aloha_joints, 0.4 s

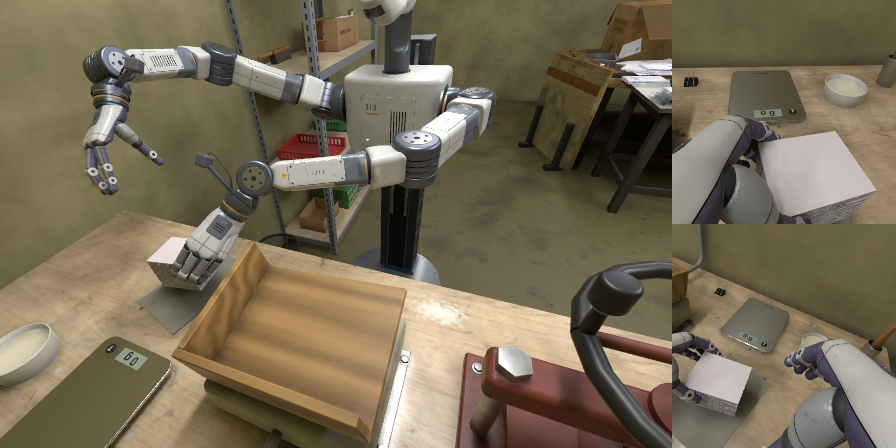R joints -48 130 52 64 130 -60 7, 663 -370 245, -2 34 -94, 100 6 0, 96, tips 15 -12 123, 21 106 124, 4 106 125, -13 107 122, -28 104 102. L joints 90 -9 -89 50 58 -47 96, 713 -229 93, 12 -63 -77, -98 -18 -1, 72, tips 15 -5 124, 20 -92 126, 3 -92 125, -13 -92 122, -28 -88 109. Torso joints 594. Base. Camera 983 277 519, -69 -39 -61, -43 90 -8
[1.578, -0.161, -1.551, 0.868, 1.006, -0.821, 1.673, 0.75, 0.015, -0.005, 0.124, 0.020, -0.092, 0.126, 0.003, -0.092, 0.125, -0.013, -0.092, 0.122, -0.028, -0.088, 0.109, -0.838, 2.263, 0.916, 1.120, 2.269, -1.049, 0.120, 1.00, 0.015, -0.012, 0.123, 0.021, 0.106, 0.124, 0.004, 0.106, 0.125, -0.013, 0.107, 0.122, -0.028, 0.104, 0.102, 0.594, 0.000, 0.000, 0.000]

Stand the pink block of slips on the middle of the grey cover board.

[1.529, -0.140, -1.580, 0.900, 0.951, -0.752, 1.753, 0.60, 0.016, -0.038, 0.120, 0.020, -0.073, 0.126, 0.004, -0.082, 0.124, -0.012, -0.087, 0.121, -0.028, -0.088, 0.109, -0.836, 2.258, 0.914, 1.128, 2.266, -1.045, 0.123, 1.00, 0.015, -0.012, 0.123, 0.021, 0.106, 0.124, 0.004, 0.107, 0.125, -0.013, 0.107, 0.122, -0.028, 0.105, 0.102, 0.596, 0.000, 0.000, 0.000]
